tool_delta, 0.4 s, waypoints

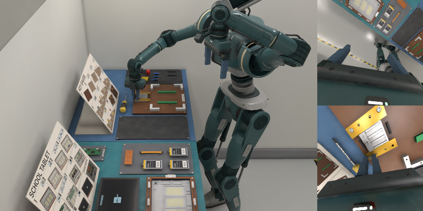R -135 1077 1803, 0 100 0, 95 0 -31, 12. L 202 588 1192, 0 100 0, -35 0 94, 110. Base. Camera 1109, 0 53 85, 100 0 0

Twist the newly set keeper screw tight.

R500500500500500454500 L499500501 B500500500
